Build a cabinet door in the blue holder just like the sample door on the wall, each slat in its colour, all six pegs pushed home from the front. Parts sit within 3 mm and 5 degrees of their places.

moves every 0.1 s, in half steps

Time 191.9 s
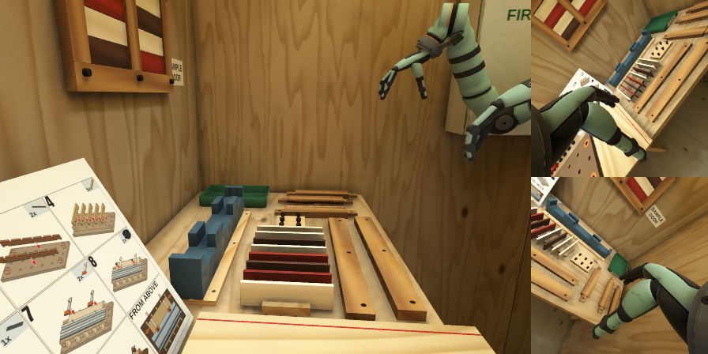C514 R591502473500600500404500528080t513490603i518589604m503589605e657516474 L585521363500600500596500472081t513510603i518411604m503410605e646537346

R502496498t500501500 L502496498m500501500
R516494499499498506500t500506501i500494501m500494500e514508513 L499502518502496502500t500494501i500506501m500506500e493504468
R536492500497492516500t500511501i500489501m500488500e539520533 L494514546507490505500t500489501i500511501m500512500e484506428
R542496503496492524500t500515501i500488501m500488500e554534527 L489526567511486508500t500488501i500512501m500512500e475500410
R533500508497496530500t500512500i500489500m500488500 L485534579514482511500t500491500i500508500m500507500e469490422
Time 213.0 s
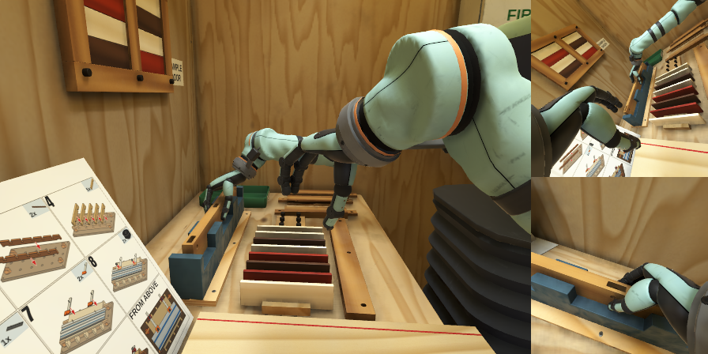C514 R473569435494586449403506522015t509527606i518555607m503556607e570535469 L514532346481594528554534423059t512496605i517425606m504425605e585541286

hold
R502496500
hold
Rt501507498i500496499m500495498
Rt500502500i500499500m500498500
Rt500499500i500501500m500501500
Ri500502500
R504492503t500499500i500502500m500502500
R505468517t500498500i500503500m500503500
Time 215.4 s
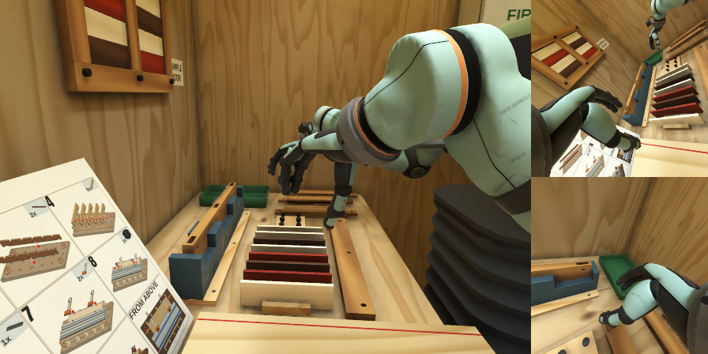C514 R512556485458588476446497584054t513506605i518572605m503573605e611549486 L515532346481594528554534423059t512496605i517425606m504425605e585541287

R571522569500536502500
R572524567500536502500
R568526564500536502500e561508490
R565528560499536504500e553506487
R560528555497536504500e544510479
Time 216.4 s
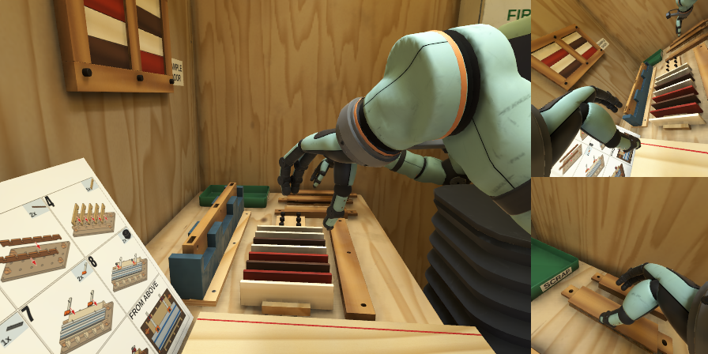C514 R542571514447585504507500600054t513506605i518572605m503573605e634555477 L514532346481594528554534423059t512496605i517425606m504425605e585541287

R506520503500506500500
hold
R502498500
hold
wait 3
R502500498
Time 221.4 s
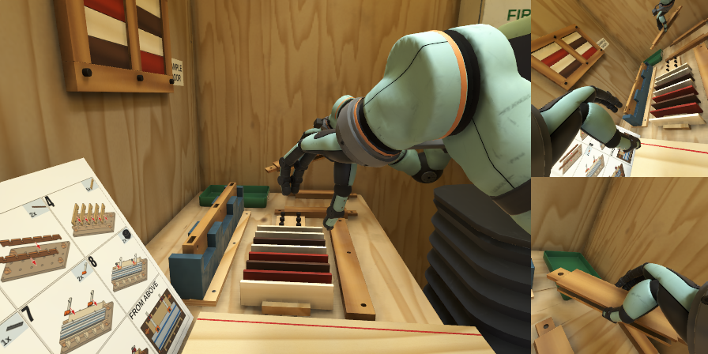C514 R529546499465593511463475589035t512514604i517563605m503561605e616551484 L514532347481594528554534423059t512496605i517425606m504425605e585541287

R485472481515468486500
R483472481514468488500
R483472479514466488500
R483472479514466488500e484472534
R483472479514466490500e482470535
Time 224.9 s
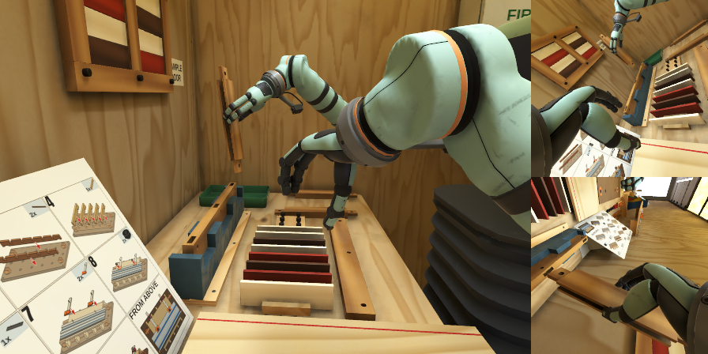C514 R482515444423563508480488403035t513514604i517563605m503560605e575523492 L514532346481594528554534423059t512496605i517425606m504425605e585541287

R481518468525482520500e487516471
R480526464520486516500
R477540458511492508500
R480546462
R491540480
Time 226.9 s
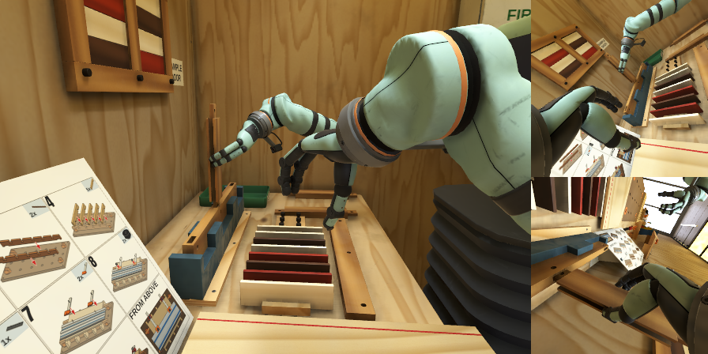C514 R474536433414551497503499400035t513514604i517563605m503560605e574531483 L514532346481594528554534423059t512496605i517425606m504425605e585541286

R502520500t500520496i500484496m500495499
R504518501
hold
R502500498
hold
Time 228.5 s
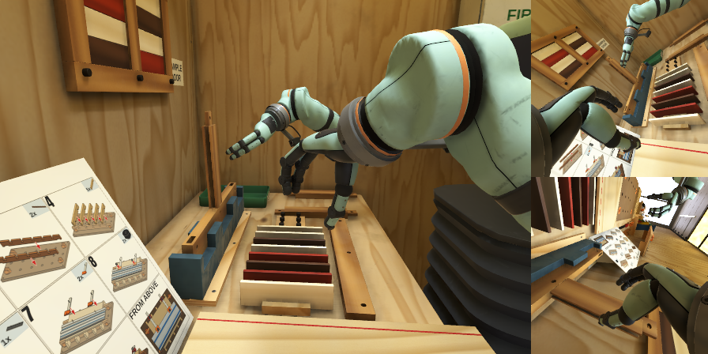C514 R485531435417555501494493400057t512503605i517573606m503574606e581534487 L515532346480594528554534423059t512496605i517425606m504425605e585541287

R514472513484526485500t500501500m500501500
R512476514482528485500
R515478517482530485500
R517478517484530485500
R519480519486530485500
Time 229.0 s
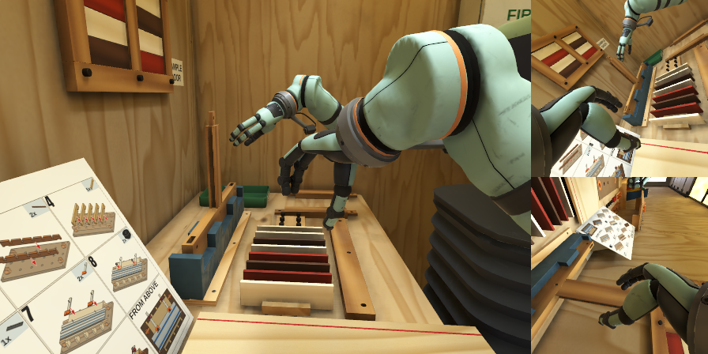C514 R489526440428568513465481408056t512505605i517574606m503574606e582534487 L514532346481594528554534423059t512496605i517425606m504425605e585541287

R521484520486532485500e500508490
R521486522486532485500e500510488
R520486524486532485500
R522488524488534488500
R524490526490534488500
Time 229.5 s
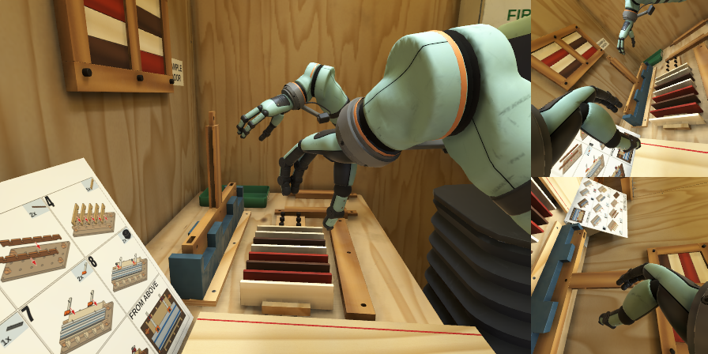C514 R495523446443579524436477427056t512505605i517574606m503574606e582536486 L514532346481594528554534423059t512496605i517425606m504425605e585541287

R526492529490534488500
R528494529490534490500
R529496531491536490500
R529498531491536490500
R529500533493536491500e503514482
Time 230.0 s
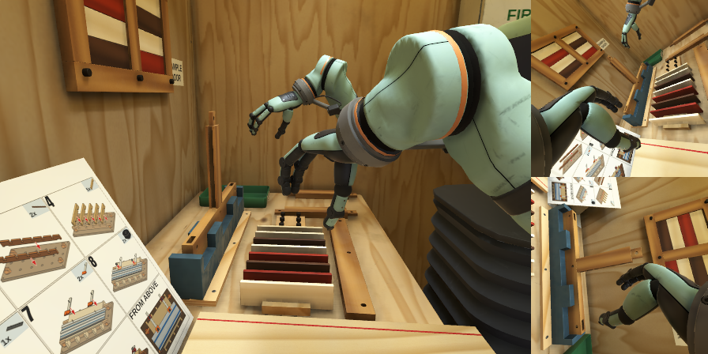C514 R502523455461586532414478454056t512505605i517574606m503574606e583538484 L515532346481594528554534423059t512496605i517425606m504425605e585541287

R530502536493536493500
R532502536493536495500
R534504538495536495500
R534508540495538495500
R536510541496538497500
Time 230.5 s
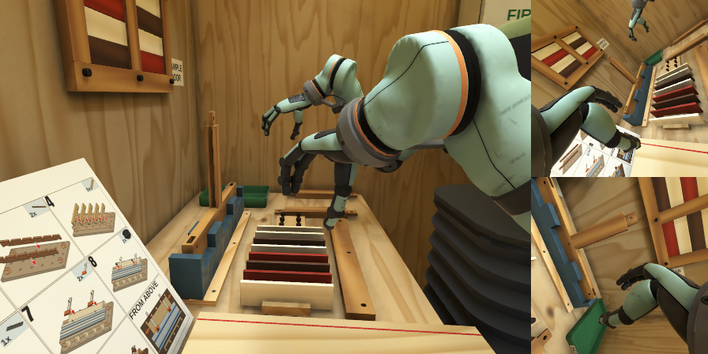C514 R512525466477590537403480488056t512505605i517574606m503574606e586543480 L515532346481594528554534423059t512496605i517425606m504425605e585541287

R535512543496538497500
R537514543496536499500
R537516545496536501500
R539518547495538503500
R539520547497538506500
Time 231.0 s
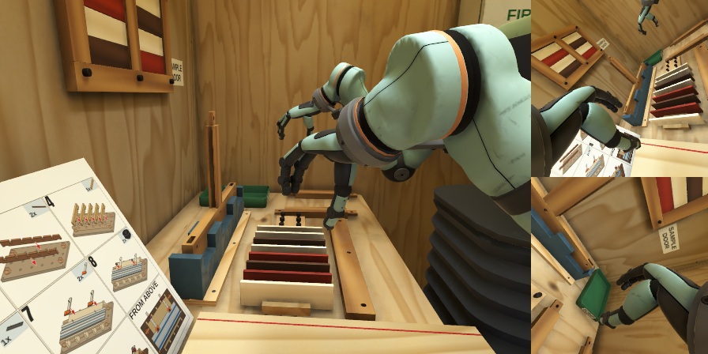C514 R522530479489592538405478524056t512505605i517574606m503574606e593548475 L514532346481594528554534423059t512496605i517425606m504425605e585541287

R539522547497536506500
R538522549495536507500e539514507
R538524549494536511500
R538524551496534511500
R538524549494534513500
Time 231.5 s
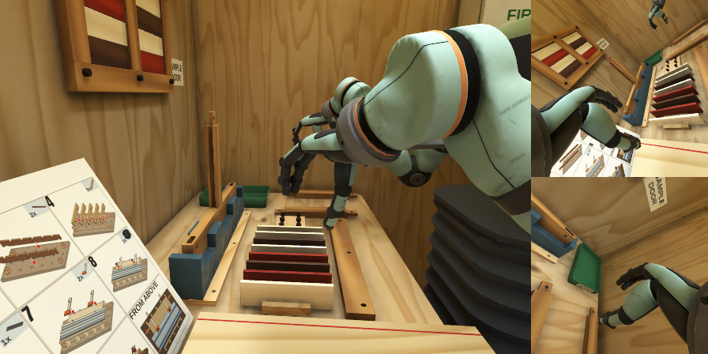C514 R532537492493593536421472555056t512505605i517574606m503574606e605552477 L515532346481594528554534423059t512496605i517425606m504425605e585541287

R536526549493534515500
R535528546493532517500
R535528546491532517500e550504506
R533528546491530519500e546504506
R531528546490530521500e545504499
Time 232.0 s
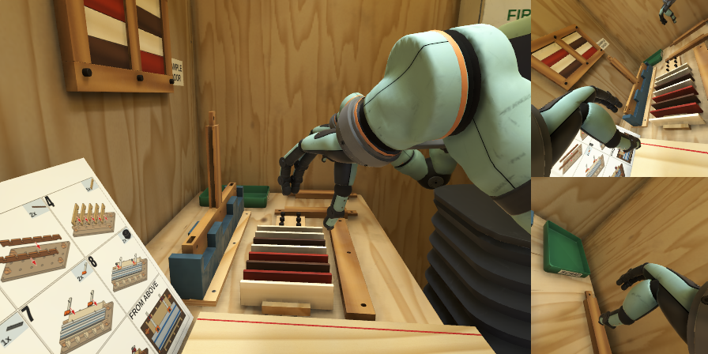C514 R541546505487594531447467578056t512505605i517574606m503574606e619555478 L515533346481594528554534423059t512496605i517425606m504425605e585541287

R529528543488528520500
R527528541486526522500
R526530541486526522500
R524530541486526522500
R522530538484524524500
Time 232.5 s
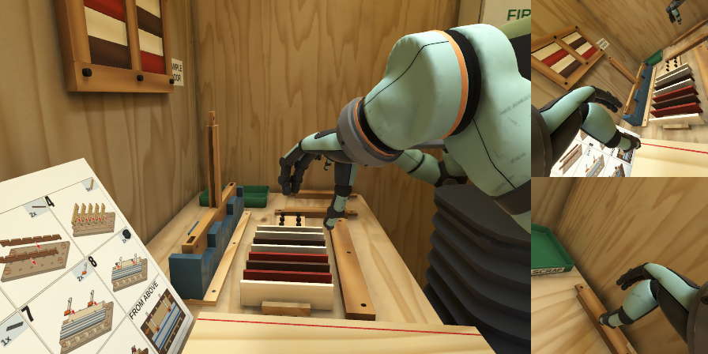C514 R547555516474594523476471593056t512505605i517574606m503574606e629556475 L515532346481594528554534423059t512496605i517425606m504425605e585541287

R520528536482524523500e524502492
R518528536482522523500
R516528535480520523500
R513528533478520523500
R511528530480520523500
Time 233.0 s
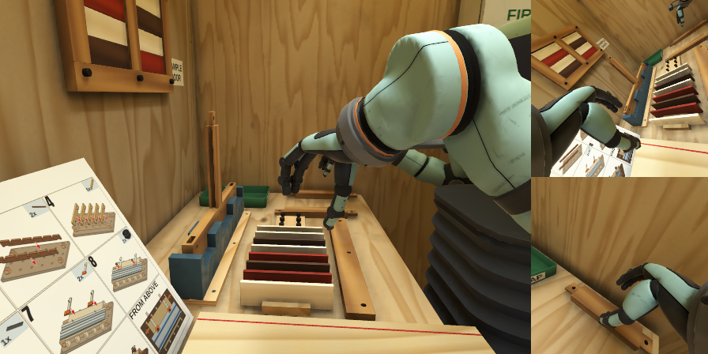C514 R550563526457590511500488599056t512505605i517574606m503574606e633557472 L515532347481594528554534423059t512496605i517425606m504425605e585541287

R509528530480518523500
R506532527480514521500
R502540523488508512500
R501542516
R501526508
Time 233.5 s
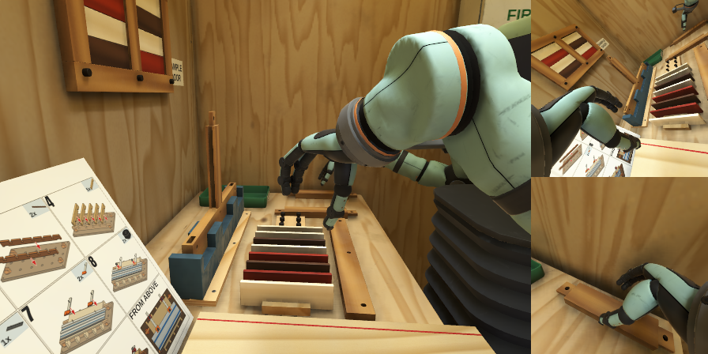C514 R551574532447585505509500600056t512505605i517574606m503574606e634557471 L514532347481594528554534423059t512496605i517425606m504425605e585541287

hold
hold
R502496500
R502498500t500502500m500498500e503498507
R502512500m500499500e506498503
R502526500t501509500i500496500m500497500e507500497
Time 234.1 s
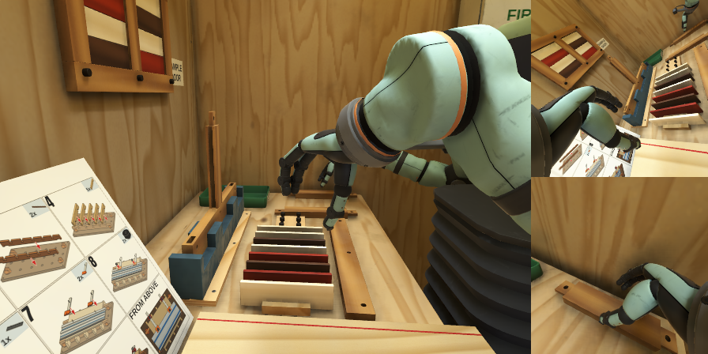C514 R550576532447585505509500600055t513506605i517574606m503573606e635557471 L514532347481594528554534423059t512496605i517425606m504425605e585541287

R502532498t500499500i500502500m500499500e507500497
R502532498500502500500t500507500i500497500m500497500e505500497
R502526500t500497500i500500499m500501500e503500496
R502518500m500501500
hold
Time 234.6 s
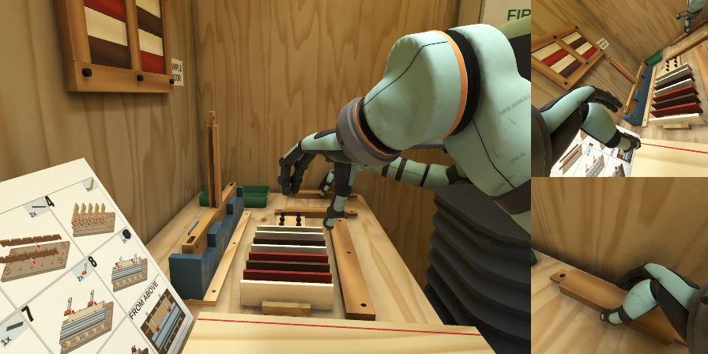C514 R550584532448585506510500599050t513509605i517572605m503572606e636557470 L514532347481594528554534423059t512496605i517425606m504425605e585541287

hold
hold
Rt500504500i500494501m500495500
hold
Ri500495500m500495499
Rt500504500i500495500m500495500
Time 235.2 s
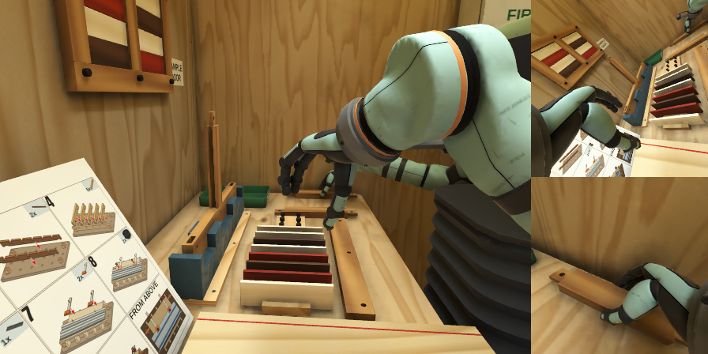C514 R551584532448585506510500599044t513510605i517567606m503567605e636557470 L514532347481594528554534423059t512496605i517425606m504425605e585541287

R502498498t500504500i500495500m500495500
Rt500499500i501500500m500495500
Rm500495500
Rt500507499i500494499m500499499
Rt501517497i499489498m500497499
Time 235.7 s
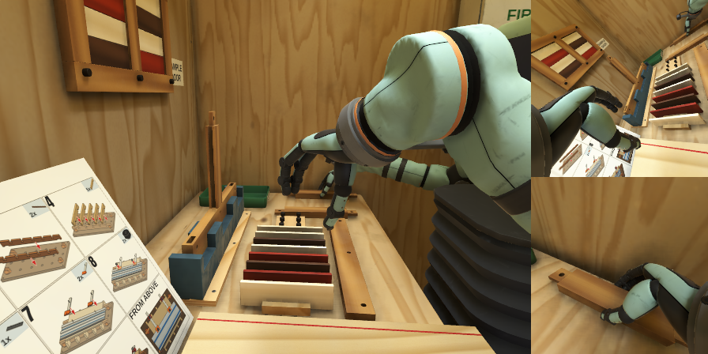C514 R551584532448585506510500599039t513512605i518565605m503563605e636557470 L514532347481594528554534423059t512496605i517425606m504425605e585541287

Rt500515498i499491499m500498499
Rt501515497i500490498m500496499
R502484500t501516497i500489498m500495499
R502460500t501517497i500488498
R494444497505496497500t501518497i500487498m500494499
R481442491512490488500
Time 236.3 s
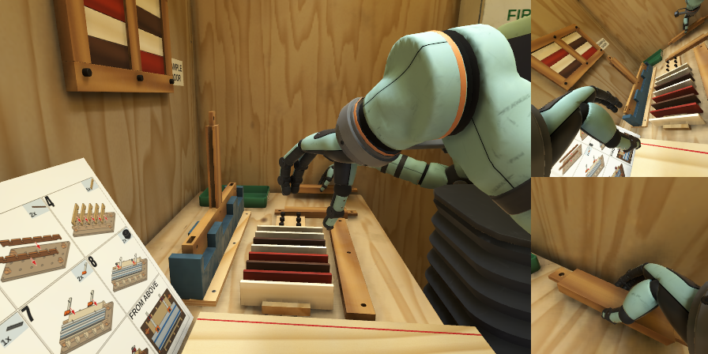C514 R550578532448585506509498600038t513512604i518565605m503563605e635557471 L514532347481594528554534423059t512496605i517425606m504425605e585541287

R472444487519484481500t501520496i499486497m500493498
R470448485522482477500t502521496e473494526
R470450483522480477500i499486497
R471450481520478477500
R471450481520476479500
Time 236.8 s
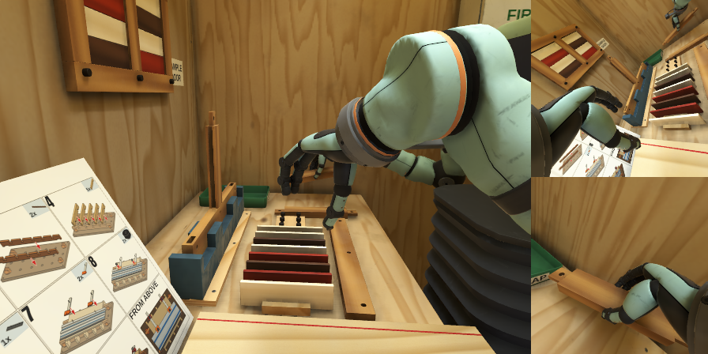C514 R542564528465592516489479597038t513512604i517564605m503562605e627555477 L514532347481594528554534423059t512496605i517425606m504425605e585541287

R469452481518476479500
R469452479518474479500
R469454477518472479500
R469456477516472478500e468482531
R470454475514472480500e466480531
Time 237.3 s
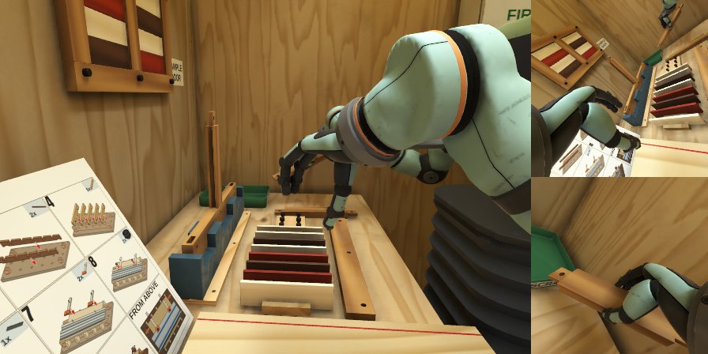C514 R534552522480595526460468586038t513512604i517564605m503562605e619552484 L514532347481594528554534423059t512496605i517425606m504425605e585541287

R470456475514470480500
R470458475511470482500
R470460473511470484500
R471460471511468484500
R472460473511466486500
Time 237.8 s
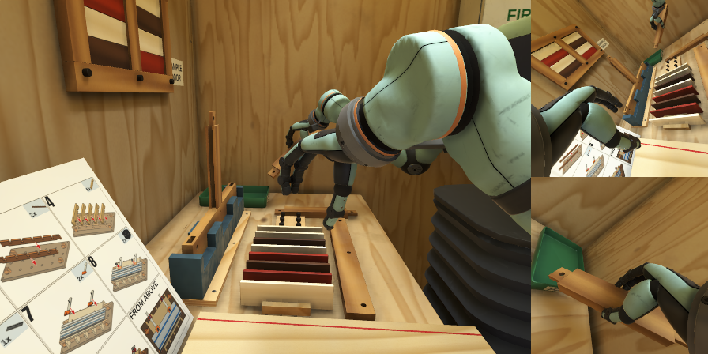C514 R525542515488594532432469566038t513512604i517564605m503562605e609546490 L514532347481594528554534423059t512496605i517425606m504425605e585541287

R472462473508466487500
R472464471508464487500e475472526
R472466471508464489500e479470529
R472468471508464491500
R472470471507464493500
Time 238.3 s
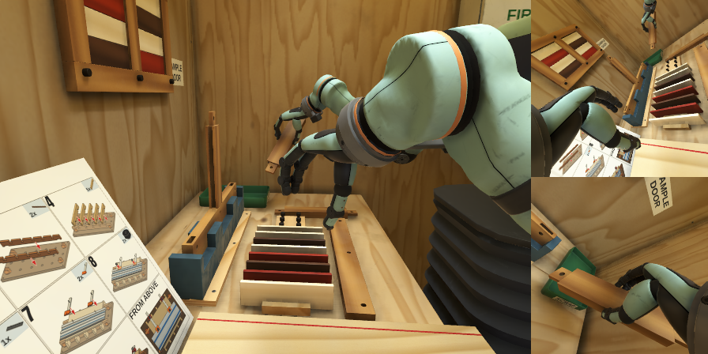C514 R517533508488592537411473537038t513512604i517564605m503562605e603539497 L514532347481594528554534423059t512496605i517425606m504425605e585542287

R474470471507462495500
R476472474509462497500
R476474474509464497500
R476476474508464499500
R476478474508462501500
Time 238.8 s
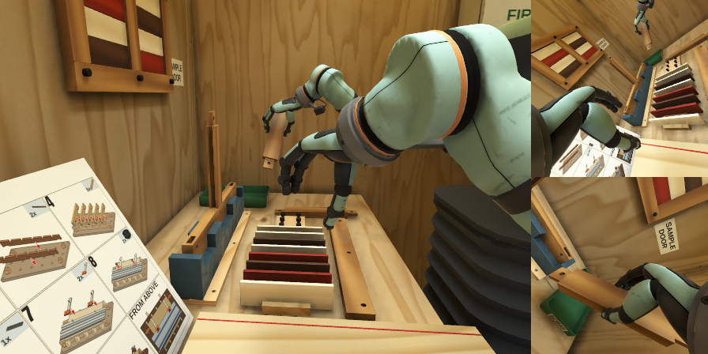C514 R509526500478590539403475501038t513512604i517564605m503562605e599532502 L515532347481594528554534423059t512496605i517425606m504425605e585541287

R478480476508462501500
R479482478508462503500
R480484476508462503500
R479484478509464506500
R479486478511464506500
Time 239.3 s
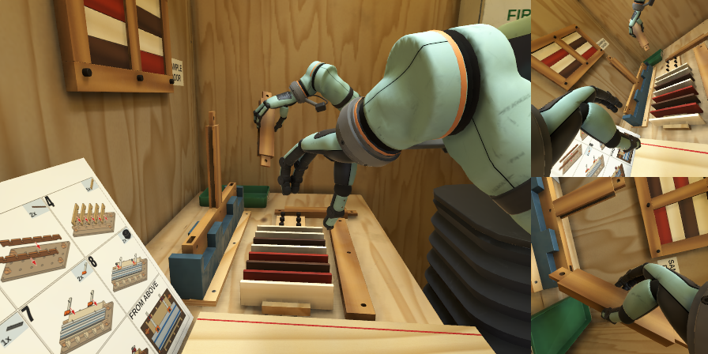C514 R502522494463586536410475465038t513512604i517564605m503562605e598527505 L515532347481594528554534423059t512496605i517425606m504425605e585541287

R481488479511464506500
R483488481511464508500
R483490483512464510500t500521496i500486497
R483492483512466510500
R485494483515466509500e489500496
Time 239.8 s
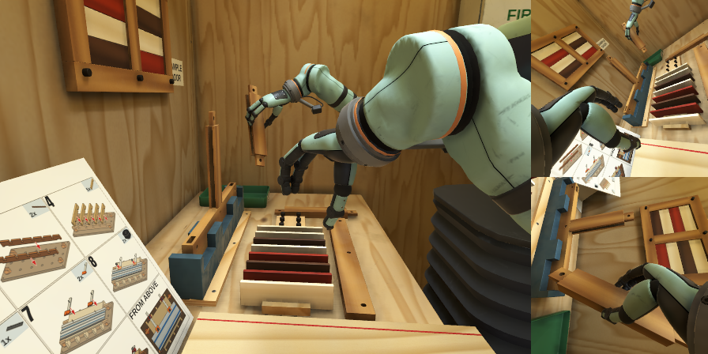C514 R495520488445578530429475434038t513512604i518564605m503562605e597524507 L515532347481594528554534423059t512496605i517425606m504425605e585541287

R484494485514466511500e489500494
R484494485514466511500e489498496
R484496487516468511500e487496496
R484500487518468511500
R486498487518468513500
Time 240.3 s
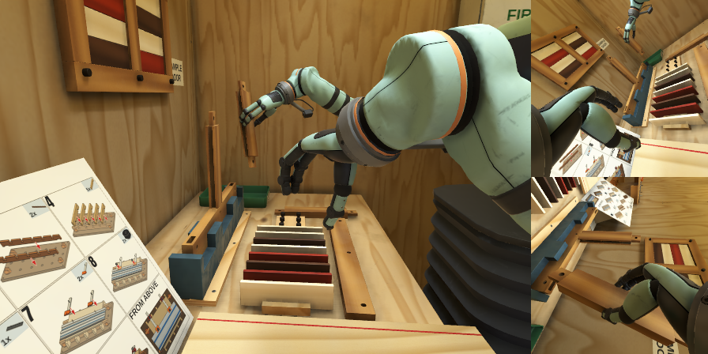C514 R489520484430568521456482412038t513512604i518564605m503562605e593524506 L514532347481594528554534423059t512496605i517425606m504425605e585541287

R486502489518470513500
R486502489520470514500
R487502492520470514500
R487504494520472512500
R479510492516478511500
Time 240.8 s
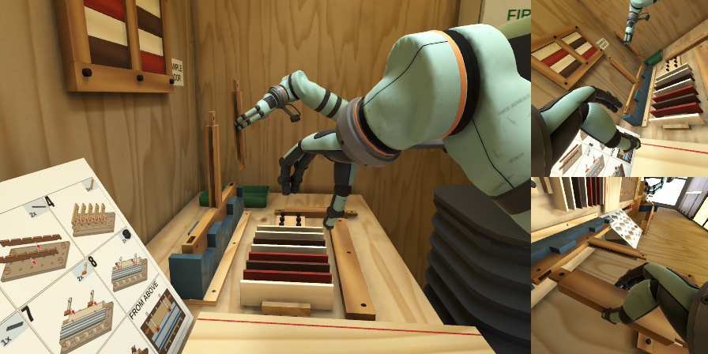C514 R484521482418556511484496401038t513512604i518564605m503562605e589523503 L514532347481594528554534423059t512496605i517425606m504425605e585541287

R469518491509486506500
R471520491506494503500
R487518494
R498514498
R504514501
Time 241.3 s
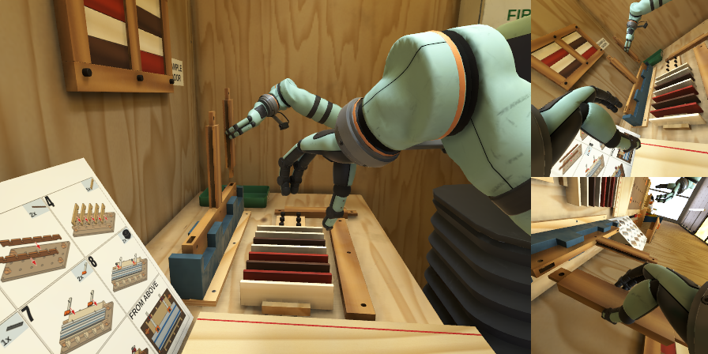C514 R478527480415553508491500400038t513512604i518564605m503562605e584525499 L514533347481594528554534423059t512496605i517425606m504425605e585541287

R504510501
hold
hold
hold
R504502499500500502500
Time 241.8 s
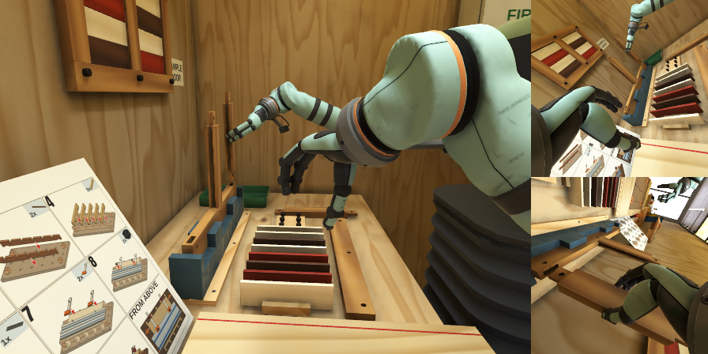C514 R479529480415552508491500400038t513512604i518564605m503562605e585526499 L514532347481594528554534423059t512496605i517425606m504425605e585541287

R505506497497498504500
R505508497
R504508499500498502500
R502508498
R502508498
